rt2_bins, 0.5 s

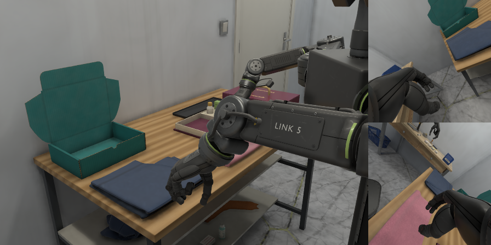R 251 -407 933, 0 0 -100, 71 70 0, 34, tips 13 16 105, 20 63 105, 6 62 105, -8 34 55, -18 32 50. L 471 220 1011, -3 1 -100, -94 34 3, 30, tips 12 -18 104, 19 -60 106, 5 -60 105, -8 -34 55, -18 -33 50. Base. Camera 492 746 1376, -2 -93 -36, -100 3 -3

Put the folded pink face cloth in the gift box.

0 127 127 128 128 128 128 147 128 128 128 128 128 128 128 128 128 128 128 128 128 128 128 127 127 129 128 128 128 159 128 128 128 128 128 128 128 128 128 128 128 128 128 128 128 132 131 134
